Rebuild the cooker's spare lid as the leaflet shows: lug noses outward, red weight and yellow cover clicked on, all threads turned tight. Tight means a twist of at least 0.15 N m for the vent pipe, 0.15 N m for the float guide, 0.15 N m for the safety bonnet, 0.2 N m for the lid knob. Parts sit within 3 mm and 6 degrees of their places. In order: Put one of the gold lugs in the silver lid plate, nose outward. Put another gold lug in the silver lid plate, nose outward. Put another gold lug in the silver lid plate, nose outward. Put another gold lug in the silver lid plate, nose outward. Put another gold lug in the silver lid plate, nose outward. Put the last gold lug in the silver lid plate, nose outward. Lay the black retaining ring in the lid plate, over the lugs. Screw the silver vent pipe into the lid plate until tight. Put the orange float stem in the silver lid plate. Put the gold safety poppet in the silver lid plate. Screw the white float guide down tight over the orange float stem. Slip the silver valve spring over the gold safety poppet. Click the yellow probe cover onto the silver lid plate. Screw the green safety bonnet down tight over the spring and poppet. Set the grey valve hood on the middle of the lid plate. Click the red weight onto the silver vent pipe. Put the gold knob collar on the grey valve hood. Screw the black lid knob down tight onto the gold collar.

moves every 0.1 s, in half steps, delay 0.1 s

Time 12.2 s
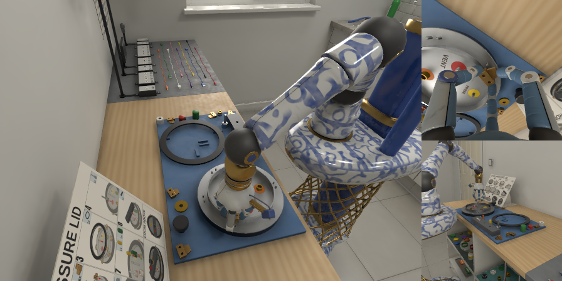C540 R518638341500600500403500474031t500473646i516509644m478513646e581533372

R502502498498502500500
hold
R500498500
hold
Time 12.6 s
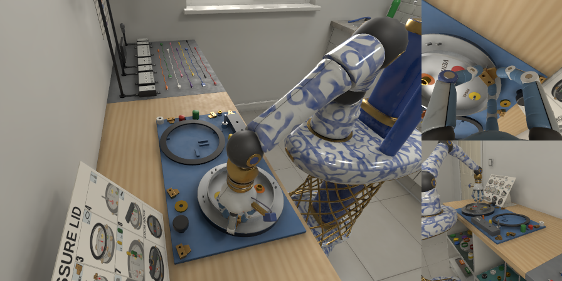C540 R519638340500600499403500476031t500473646i516509644m478513646e582533371

hold
R496504499502504500500
R492510499502508500500
R494514499500506500500
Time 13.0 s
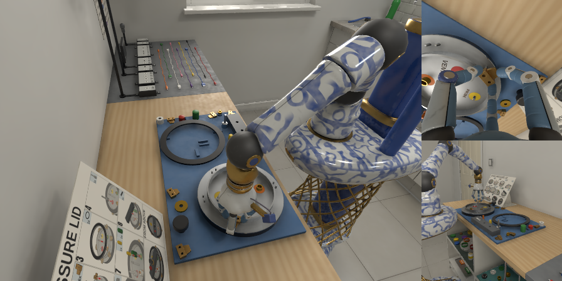C540 R518639340500600500402500478031t500473646i516509644m478513646e582534371

R498516502
R498512502
R498508502
R500506498
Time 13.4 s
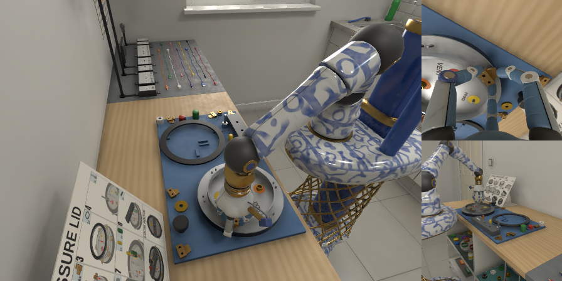C540 R518642340500600500402500480031t500473646i516509644m478513646e581536370

R505506495
R503506496
R500506502
hold
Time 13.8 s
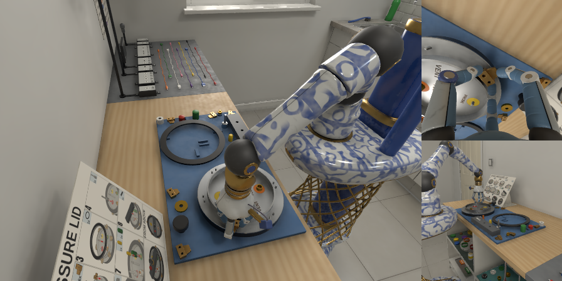C540 R518643339500600500402500480031t500473646i516509644m478513646e580537369

Rt500506498m504492497
hold
hold
R500504500t500503499m503496499
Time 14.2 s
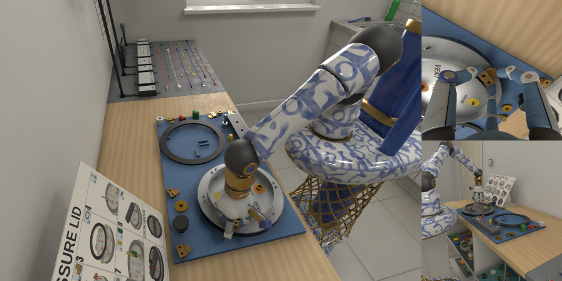C540 R518644340500600500402500480031t500473646i516509644m478513646e580537369

R500510500t500500501m501500500
R498508498t500499500i501501500m500501500
Rt500498500i502501500m499501500
R498500498t500498499i503502500m498501500
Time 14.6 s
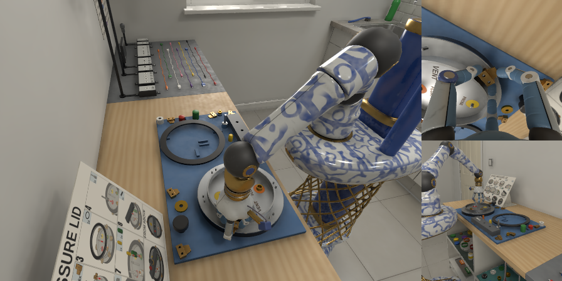C540 R518645339500600500402500480033t500472647i516510644m477514646e580537369

R499498496t500497499i503502500m497501500
R499496496t500496500i508504502m494503500
R500490498i508505502m495502500
R500476500i507504502
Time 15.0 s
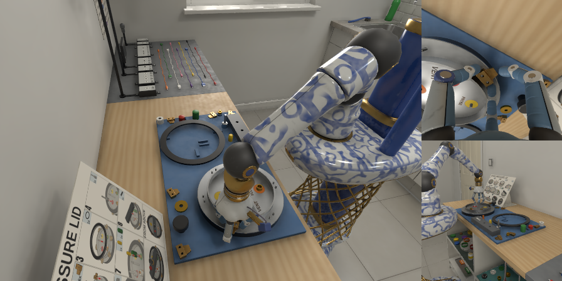C540 R517644339500600500402500480043t500468646i522513645m473516646e580538369

R500466502i505503501m499500500
R493464507
R483468513500498500500i502501501
R464476528500494500500
